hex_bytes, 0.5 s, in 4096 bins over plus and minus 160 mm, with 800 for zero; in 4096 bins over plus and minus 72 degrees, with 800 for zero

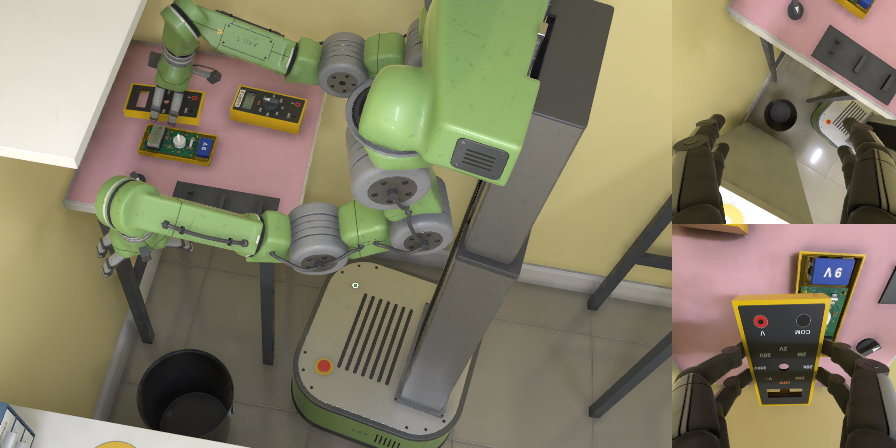R -267 1285 1075, -24 97 3, -10 0 -100, 70, tips 19 -43 147, 18 43 147, -18 43 147, -18 -43 147. L -256 1224 684, -7 97 25, 93 -3 36, 126, tips 18 74 147, 18 -74 147, -18 -74 147, -18 74 147. Base. Camera 1366, 6 85 52, 100 -7 0

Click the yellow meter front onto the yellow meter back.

91FA3486E8197FE85890C8008008008008008008008008008008008007FC7FE800800800800000800800800800800800800800800800800800800800800
